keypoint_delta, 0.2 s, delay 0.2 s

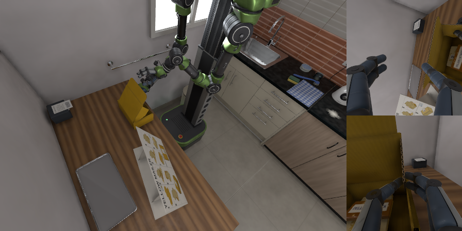R -227 876 793, -83 0 -55, -55 0 83, 0, tips 0 -8 144, 12 8 146, -12 8 144. L -112 664 716, -89 28 -35, 22 95 21, 75, tips 0 47 146, 12 -46 147, -12 -45 147. Base. Camera 1834, 9 81 58, 99 -11 0

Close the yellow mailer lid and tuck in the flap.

R500502500499500499499500499t500506498i500490496m500496499 L443498504502498497499507504i500500500m500500500
